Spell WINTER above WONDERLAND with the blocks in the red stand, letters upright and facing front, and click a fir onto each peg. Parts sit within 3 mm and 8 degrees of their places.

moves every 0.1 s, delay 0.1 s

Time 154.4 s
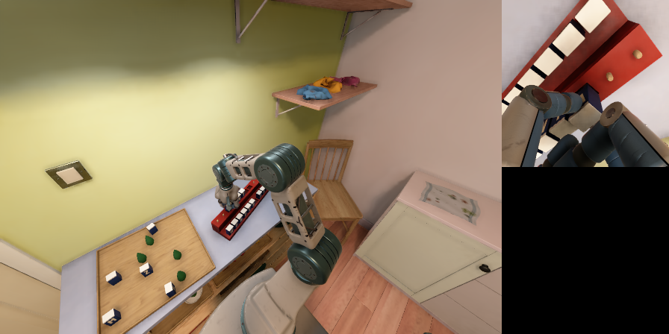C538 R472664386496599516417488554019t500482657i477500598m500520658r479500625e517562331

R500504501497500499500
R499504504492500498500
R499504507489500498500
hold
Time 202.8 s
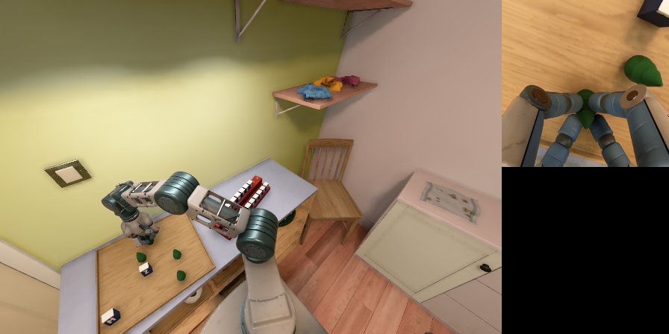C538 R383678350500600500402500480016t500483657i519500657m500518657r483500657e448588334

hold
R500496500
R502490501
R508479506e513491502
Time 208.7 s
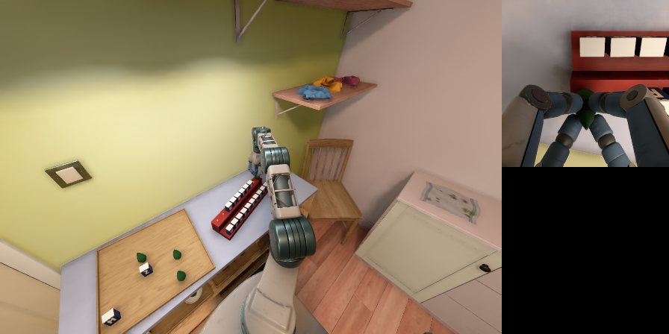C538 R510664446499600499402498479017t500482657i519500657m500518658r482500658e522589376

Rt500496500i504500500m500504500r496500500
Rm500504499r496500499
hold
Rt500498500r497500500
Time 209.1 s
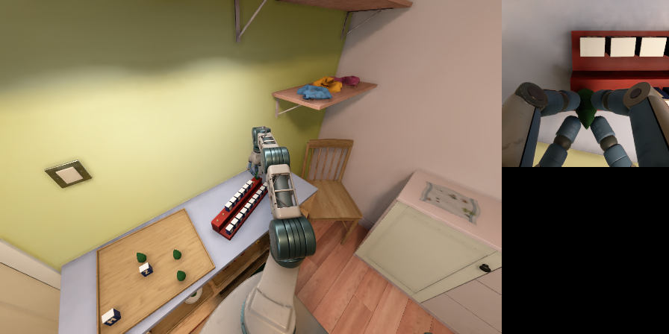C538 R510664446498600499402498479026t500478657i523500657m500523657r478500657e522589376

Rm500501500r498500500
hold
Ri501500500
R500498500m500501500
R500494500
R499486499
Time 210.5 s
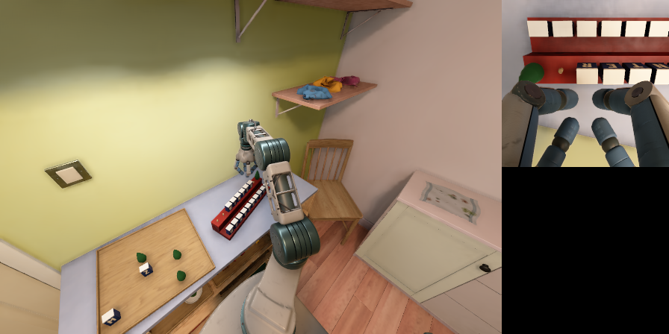C538 R489650427499600500402499479029t500476657i524500658m500524657r476500657e515572361

R452500456
R452500456499500500500
R451500456
R451500456
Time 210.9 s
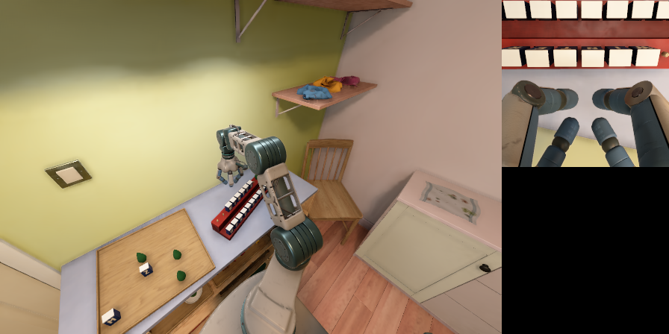C538 R468650408499600500402499479029t500476657i524500658m500524657r476500657e508567351

R451500456
R452500456500500500500e480497484
R452500456e480500485
R452500456
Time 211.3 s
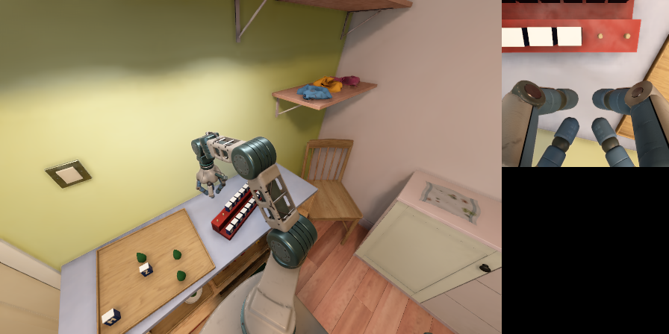C538 R450650392499600500402499480029t500476657i524500658m500524657r476500657e502565345

R451500457
R451500457
R452500456
R452500456
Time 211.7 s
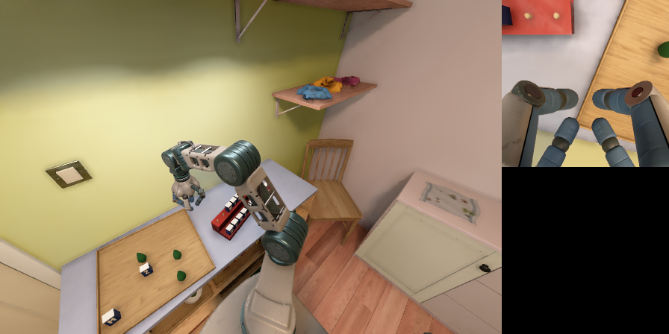C538 R429650373499600500402499480029t500476657i524500658m500524657r476500657e492565339

R452500456500500499500
R451500456
R451500456e464512487
R452506457
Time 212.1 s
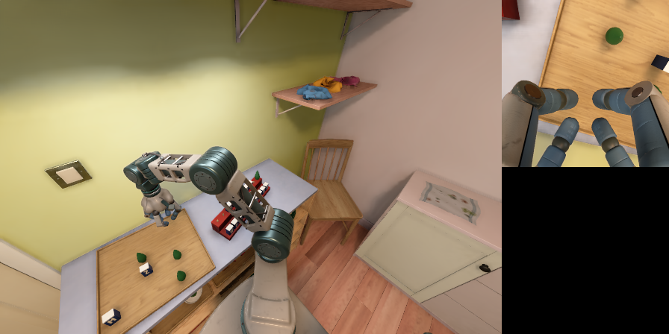C538 R406650352501600500402501480029t500476657i524500658m500524657r476500657e473568332

R453517457
R456530460
R463541466
R474539476
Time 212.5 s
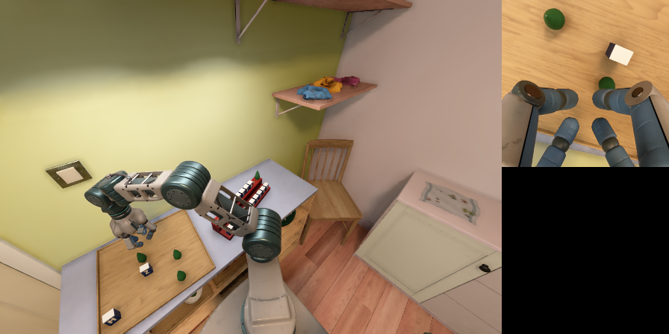C538 R388661335501600500402501480029t500476657i524500658m500524657r476500657e456576326

R485527487
R494513495
R499504500
R500501501
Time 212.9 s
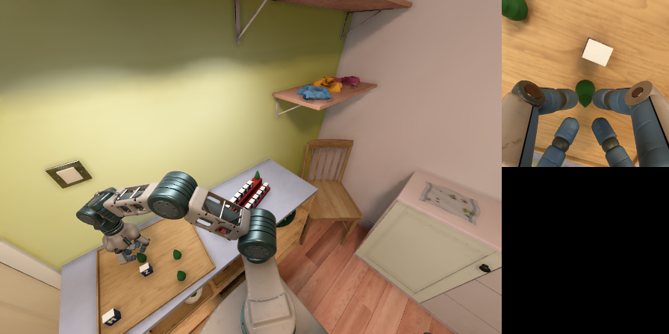C538 R384669331501600500402501480029t500476657i524500658m500524657r476500657e451580325

hold
hold
R500503500
R500508500
R500517500
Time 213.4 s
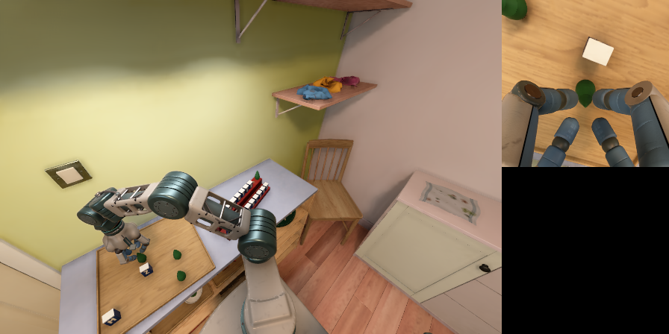C538 R383670331500600500402500480029t500476657i524500658m500524657r476500657e451580325

R500523500
R500521500e497513501
R500513500e499509501
hold
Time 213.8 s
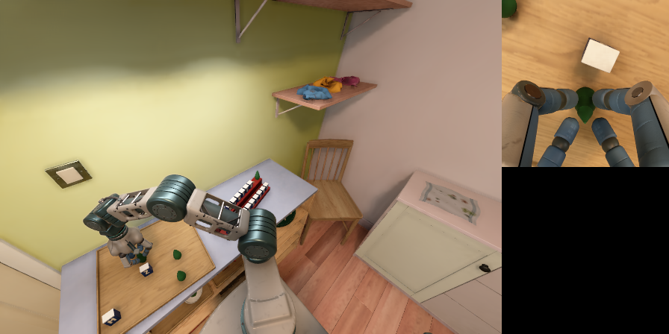C538 R384678331501600500402501480029t500476657i524500658m500524657r476500657e449584325

R500501500
hold
hold
hold
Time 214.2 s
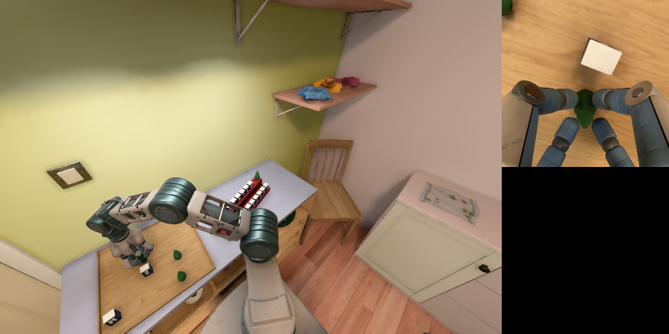C538 R383680331500600500402500480029t500476657i524500658m500524657r476500657e449585325

R500499500t500504500i495500500m500496500r505500500
hold
Rt500504500i495500500m500496500r505500500
Rt500504500i495500500m500496500r505500500
Rt500504500i499500500m500496500r501500500
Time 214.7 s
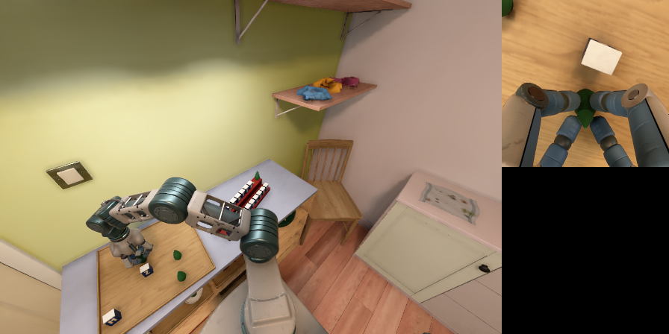C538 R383680331500600500402500480021t500480657i520500658m500520657r480500658e449585325

Rt500504500m500496500
Rt500501499i495500498m500498499r505500498
Rt500505497i488500495m500491496r512500495
Rt500510495i481500491m500484492r518500491
Rt500512494i480500489m500483490r520500489
Ri481500490r519500490
Rt500510495
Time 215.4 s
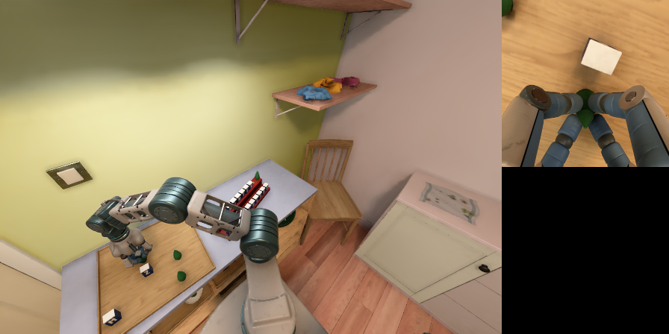C538 R383680331500600500402500480015t500483657i518500658m500517657r482500657e449585325

Rm500484491
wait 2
R500496500
R501490501
R508479507
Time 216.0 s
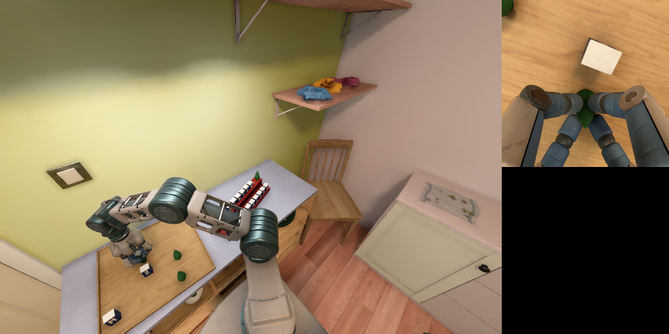C538 R384679331500600500402500480015t500483657i518500658m500517657r482500657e450584325

R516469515
R530461526
R541460536500499500500
R548460542
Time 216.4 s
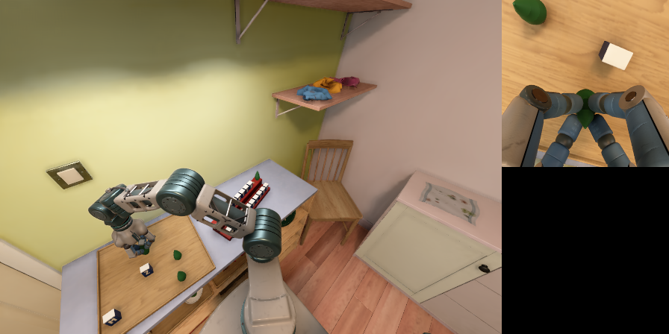C538 R393665339500600500402500479015t500483657i518500658m500517657r482500657e463574329

R550463543
R550472543e543485513
R550483544
R550492544
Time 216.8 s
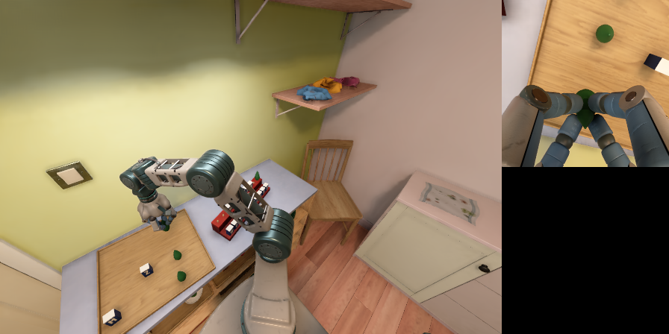C538 R411652355499600500402499479015t500483657i518500658m500517657r482500657e477568334

R549497544
R548500543
R549500543
R549500543
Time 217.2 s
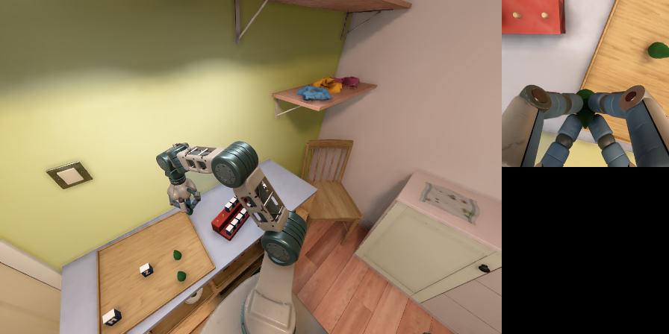C538 R434650376500600500402500479015t500483657i518500658m500517657r482500657e495564340

R549500543e526503512
R549500543
R550500543
R549500543
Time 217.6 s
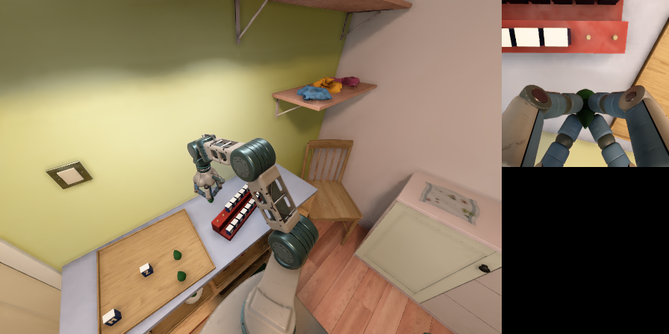C538 R455650394500600500402500479015t500483657i518500658m500517657r482500657e505565346

R549500543
R549500543
R549500544e518512520
R548500543e517515522
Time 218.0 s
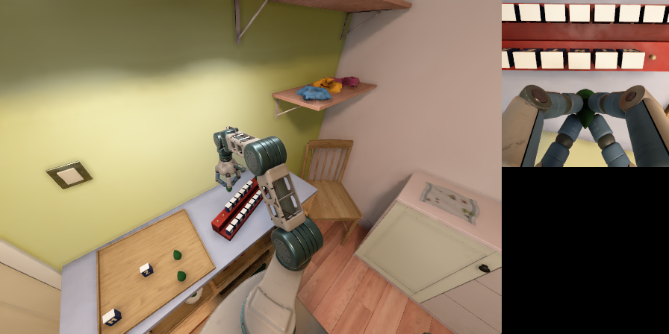C538 R474650411500600500402500479015t500483657i518500658m500517657r482500657e511567352

R549500543
R546500541
R541501537
R531501527
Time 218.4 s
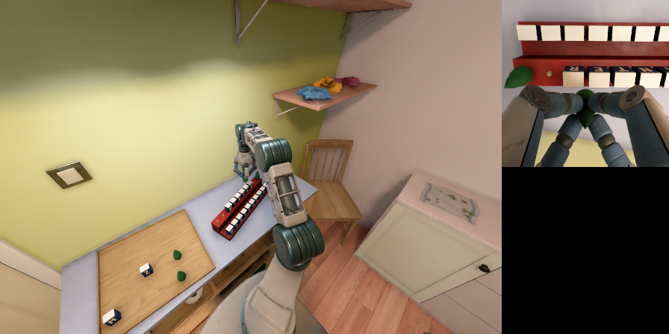C538 R497650431500600499402500479015t500483657i518500658m500517657r482500657e519575364

R520503517
R509513508
R502523503
R500523501
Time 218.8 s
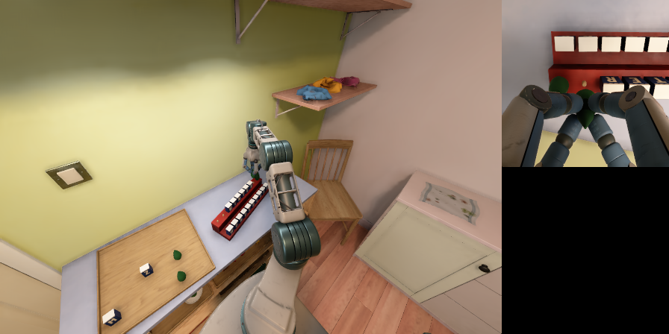C538 R504654437500600500402500479015t500483657i518500658m500517657r482500657e520579368

R500517500
R500509499
hold
hold
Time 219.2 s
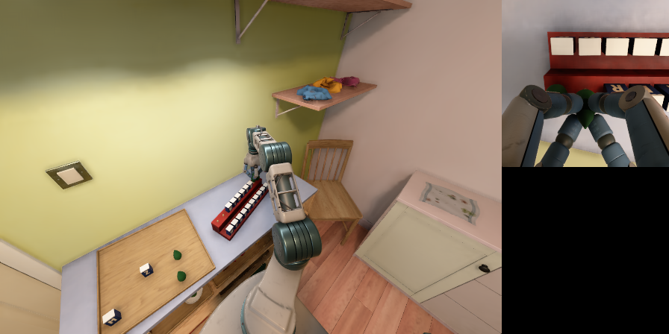C538 R504660437500600500402500479015t500483657i518500658m500517657r482500657e520580369

hold
R500501500
R500503500
R499505500500501500500
R499506500
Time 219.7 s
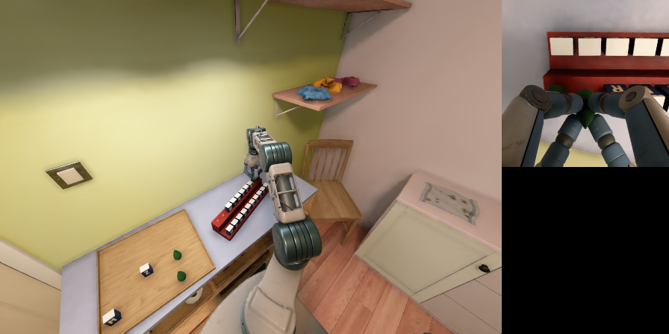C538 R504661437500600500402500479015t500483657i518500658m500517657r482500657e520580369

R500506500
R500505500
R500506500e502505500
R500506500
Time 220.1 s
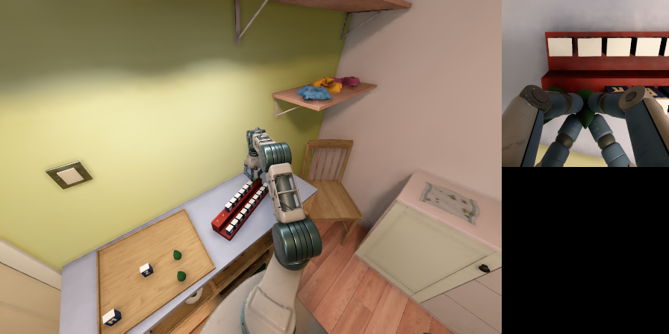C538 R504663437500600500402500480015t500483657i518500658m500517657r482500657e520582369

R500506500
R499507500
R500509500
R500501501500500500500
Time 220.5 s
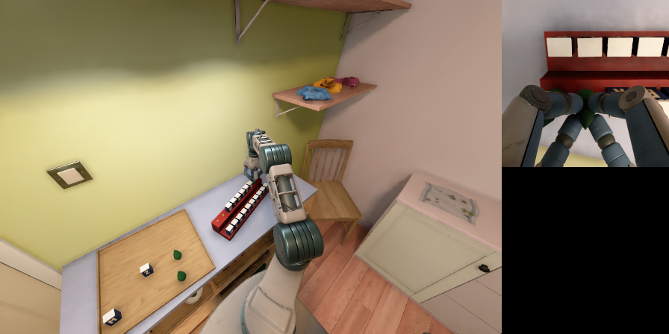C538 R504664438500600500402500480015t500483657i518500657m500517656r482500657e520582370

R500500500
hold
hold
hold
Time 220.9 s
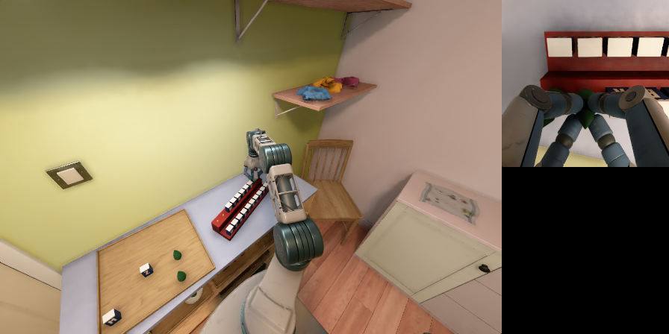C538 R504664438500600500402500480015t500483657i518500657m500517656r482500657e521582369

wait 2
R500502500t500516491i472499483m500475485r528499483
R500504500499499499500t500520487i466499477m500469479r534499477
R500506500t500521488
R500508500t500520488m500469479
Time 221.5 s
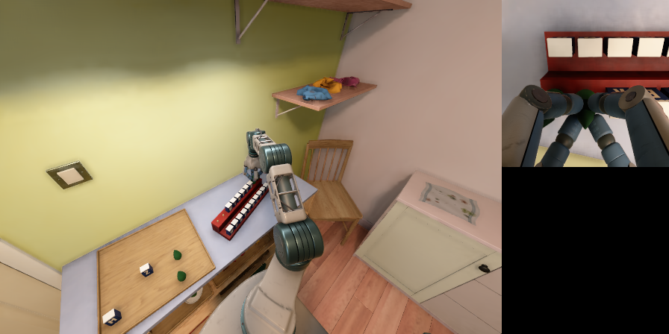C538 R504664438500600500402500479014t500484656i517500657m500517656r483500657e520582370

R500510499
R500513499
R500515500
R500517500
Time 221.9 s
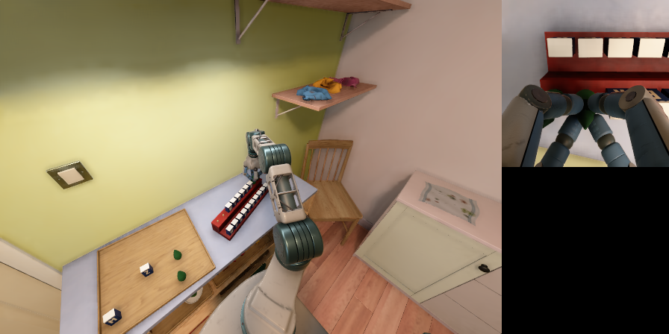C538 R504665438501600501402501479014t500484656i517500657m500516656r483500657e520583370

R500501501499500500500
hold
hold
hold
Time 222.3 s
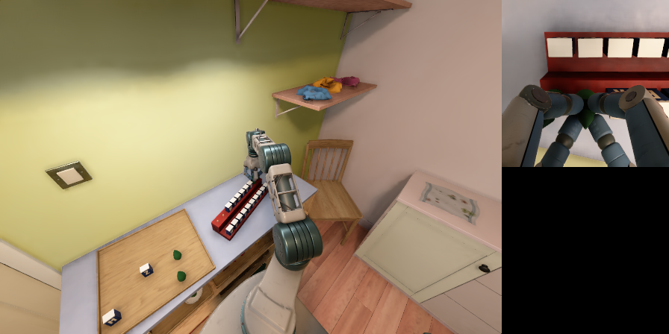C538 R504664438501600500402500479014t500484656i517500657m500516656r483500657e520582370

hold
hold
R500500499
R500498499
hold
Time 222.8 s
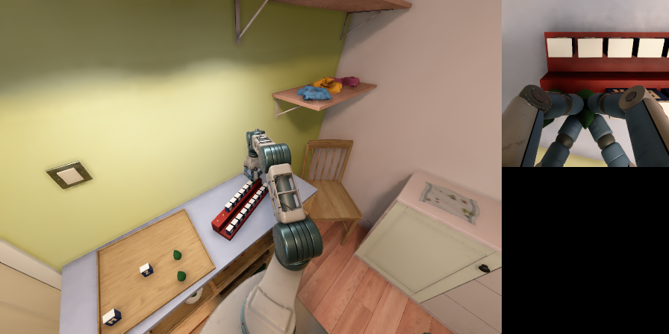C538 R504665437501600500402501479014t500484656i517500657m500516656r483500657e520582369

hold
Rt500511495i482500490m500483491r518500490
Rt500501500i500500499m500501500r499500500
Rt500498500i502500500m500502500r498500500
Rt500496500i504500500m500504500r496500500
Rt500497499
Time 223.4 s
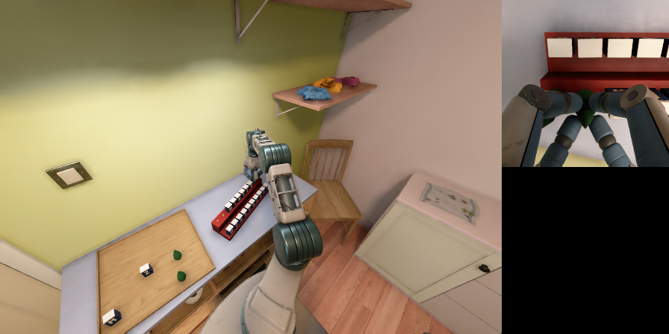C538 R504664437501600500402501479018t500481657i519500657m500519657r480500658e520582369

hold
Rt500499500i502500500m500502500r498500500
Rt500498501i502500500r498500500
Rt500498501m500502500
Rt500498501m500502501
R500498500i501500500r499500500
R500495500
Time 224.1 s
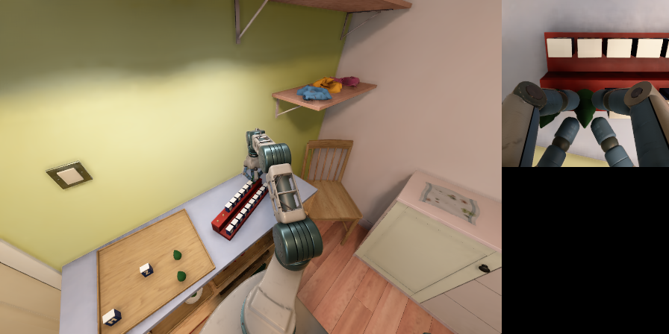C538 R504664437501600500402501479027t500477657i523500657m500523657r477500657e520582369

R499486499t500499500
R497475496
R489467487
R478463473
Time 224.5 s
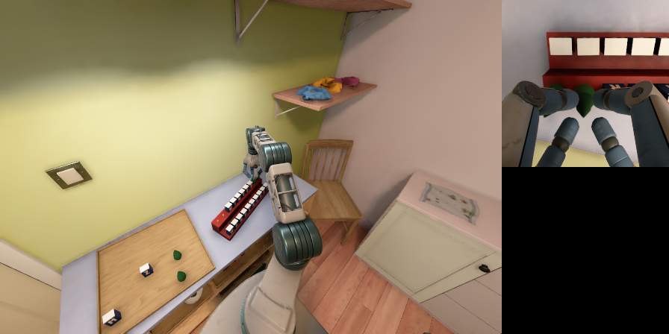C538 R503656436501600500402501479029t500476657i524500657m500524658r476500657e520577366

R468465461
R463471453
R460481450e494479467
R458491449e494485470
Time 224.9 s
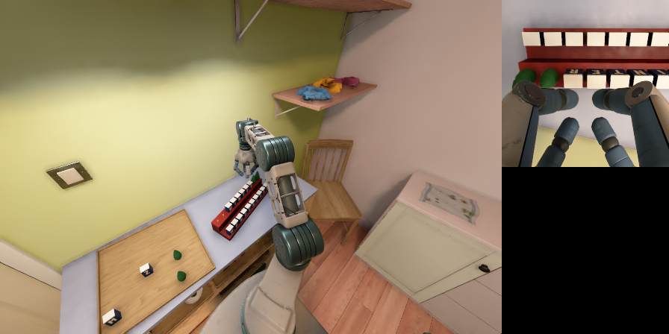C538 R492644422501600501402501479029t500476657i524500657m500524658r476500657e517568355

R459497449
R459500449
R458501449
R458501450
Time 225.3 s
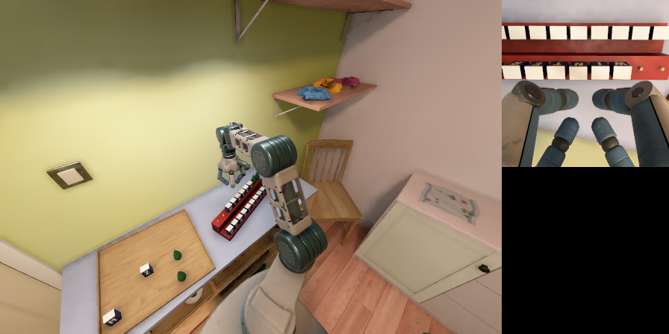C538 R472642398501600501402501479029t500476657i524500657m500524658r476500657e514560340

R459500450
R459500450
R459500450
R459500450
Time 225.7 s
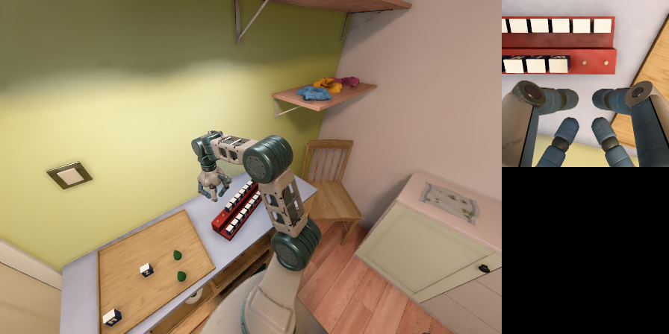C538 R457642379501600501402501479029t500476657i524500657m500524658r476500657e510558334

R459504450e483502489
R459511450
R460524450
R459539451
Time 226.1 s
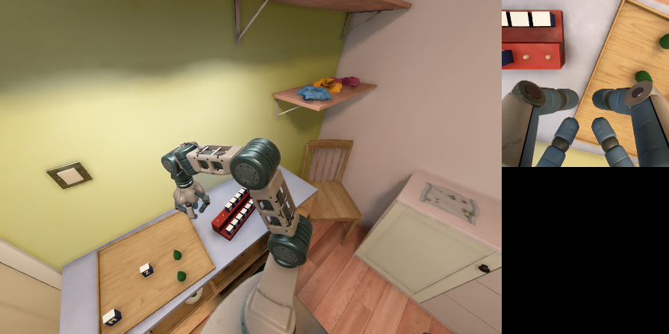C538 R437645355501600500402501479029t500476657i524500657m500524658r476500657e498559328

R463548455
R469550461
R478541472
R488527485e484513496
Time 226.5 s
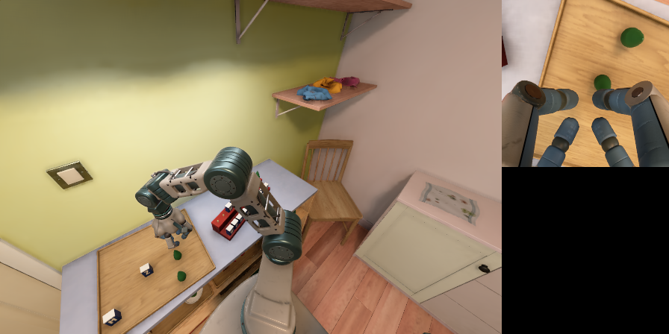C538 R424662339501600500402501479029t500476657i524500657m500524658r476500657e486563326

R495513494
R499504499
hold
hold
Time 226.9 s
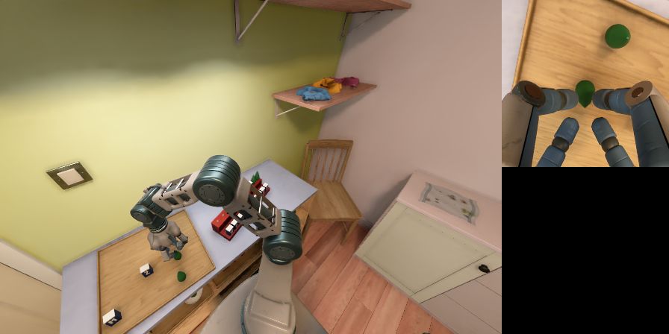C538 R420670334501600500402501479029t500476657i524500657m500524658r476500657e481567325

hold
hold
hold
R500501500
hold
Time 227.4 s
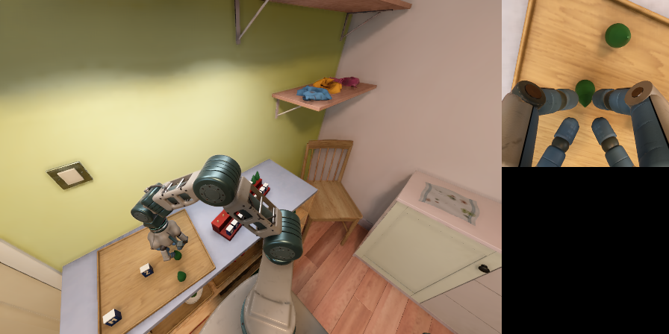C538 R420670334501600500402501479029t500476657i524500657m500524658r476500657e481567325

hold
hold
R500504500
R500509500
R500517500500501501500
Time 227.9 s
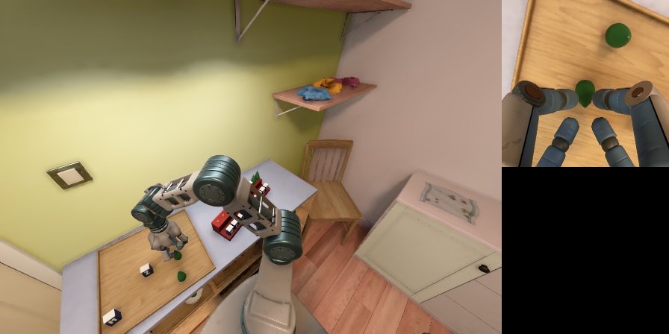C538 R420672334501600500402501479029t500476657i524500657m500524658r476500657e480568325

R500523500
R500520500
R500513500
hold
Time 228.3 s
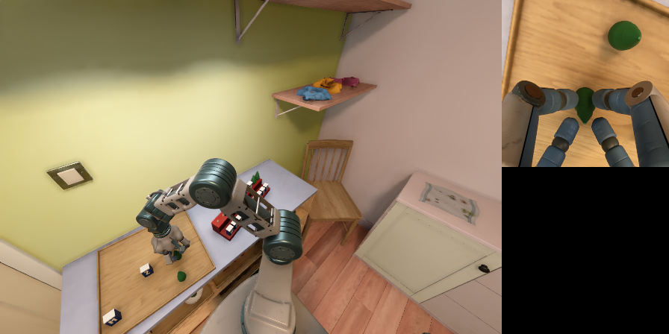C538 R420680334500600500402500480029t500476657i524500657m500524658r476500657e477571326

hold
R500500500
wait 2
Rt500504500i495500500m500495500r505500500
hold
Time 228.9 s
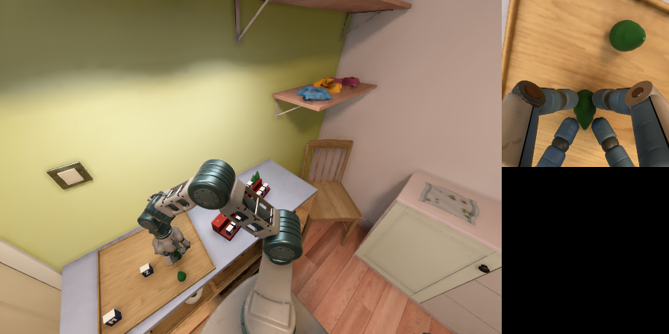C538 R420680334500600500402500480029t500476657i524500657m500524658r476500657e477571326

Rt500504500m500495500r505500500
Rt500504500i495500500m500495500r505500500
Rt500504500i495500500m500499500r501500500
Rt500501499i497500498m500496498r503500498
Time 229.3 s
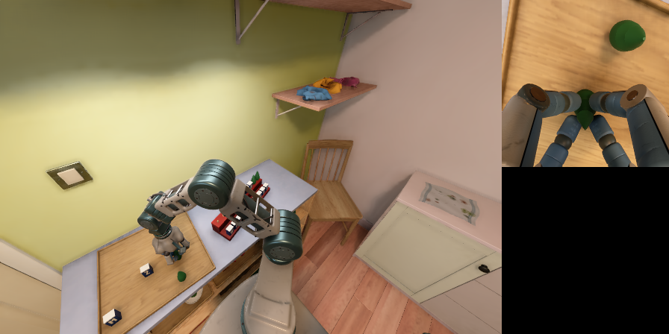C538 R420680334500600500402500480019t500481658i519500658m500519658r480500658e477571326

Rt500505497i491500495m500489495r511500495
Rt500508496i488500493m500485493r515500493
Rr513500494
Rm500487494
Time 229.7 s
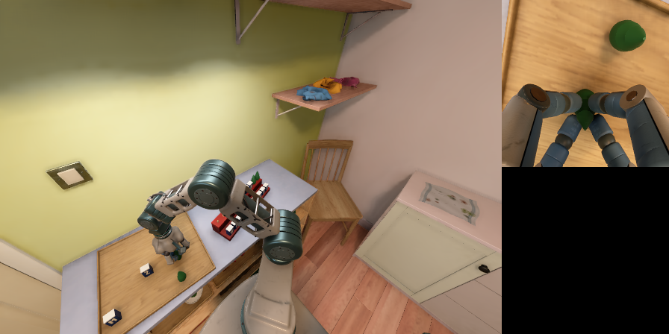C538 R420680334500600500402500480017t500481657i518500657m500518658r482500657e477571326

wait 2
R500496500
R501490502
R508479508
R517469517
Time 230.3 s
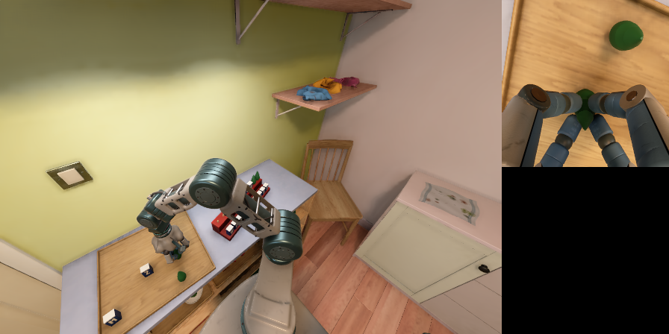C538 R422676336500600500402500480017t500482657i518500657m500518658r482500657e480569326

R531462529
R541462540t500507496i488500494m500486493r513500493
R547470546t500509496i486500493m500485492r515500492
R549479547t500510495i484500492m500483491r517500491e541493506
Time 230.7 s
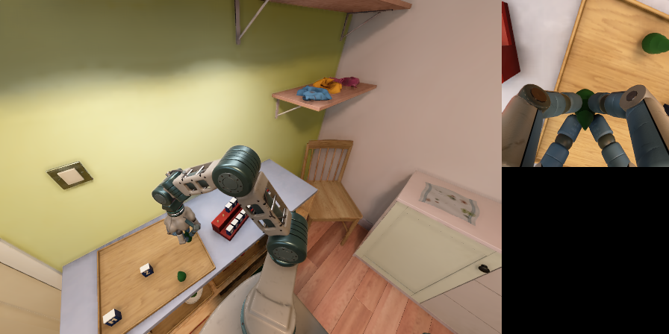C538 R435662348499600500402499480017t500482657i518500657m500518658r482500657e492562328

R548489547i483500491m500482490
R548496546501499500500r517500491
R544500543
R538500537
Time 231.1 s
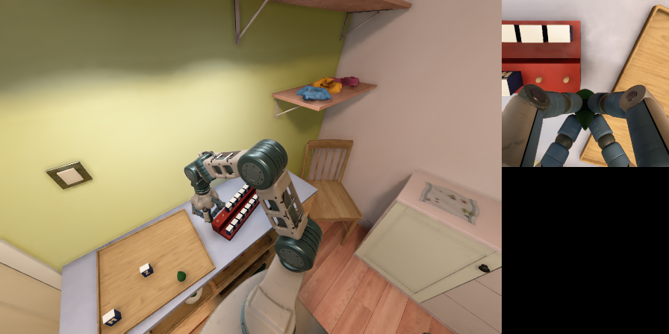C538 R457658370499600500402499479017t500482657i518500657m500518657r482500657e510559332

R528500526
R516502516
R507506507
R502510502
